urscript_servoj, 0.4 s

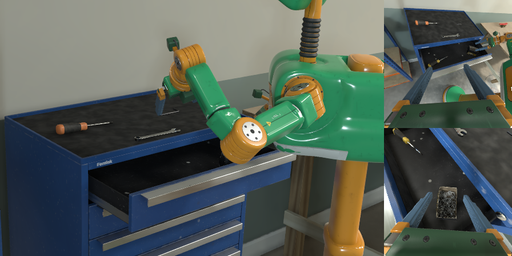R joints -39 9 75 112 -101 87 -64, 183 -391 932, 65 11 -75, 17 -98 0, 80. L joints 67 54 -31 110 -68 86 -1, 356 83 1187, 15 -75 -64, -86 -42 28, 80. Torso joints 879. Camera 254 1531 1613, 4 -95 -32, -100 -6 5
servoj([-0.6785, 0.1616, 1.3114, 1.9557, -1.7558, 1.5178, -1.1241]) # right
rq_move(0) # right
servoj([1.1706, 0.9477, -0.5494, 1.9149, -1.1797, 1.4979, -0.0123]) # left
rq_move(0) # left
set_torso([0.879])

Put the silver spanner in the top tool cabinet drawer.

servoj([-0.6417, 0.3369, 1.2928, 2.2154, -1.6757, 1.6365, -0.7841]) # right
servoj([1.1750, 0.9457, -0.5500, 1.9123, -1.1792, 1.5006, -0.0105]) # left
set_torso([0.878])
